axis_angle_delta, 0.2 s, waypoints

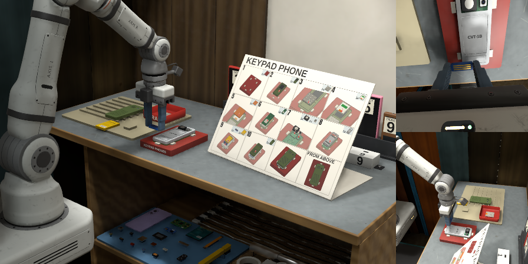R 491 -2 71, 0 1 -100, -1 -100 -1, 41. Camera -701 -1145 665, 72 59 -35, 64 -77 1

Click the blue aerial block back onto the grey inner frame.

position: 0.0 -2.5 -0.6; rotation: -1.00 0.00 0.07 0.4; gripper: 3.2
